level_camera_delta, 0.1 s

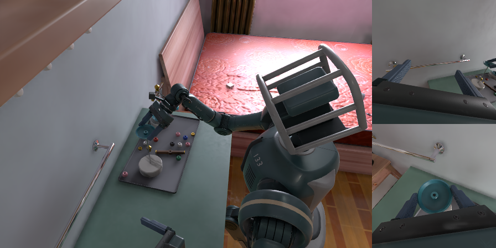R -166 738 765, -67 64 -38, -49 1 87, 81. L -134 612 262, -86 14 49, 51 16 85, 110. Base. Camera 1769, 0 68 74, 100 0 0

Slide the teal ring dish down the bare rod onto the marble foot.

R500505501500500500490 L500500500 B500500500
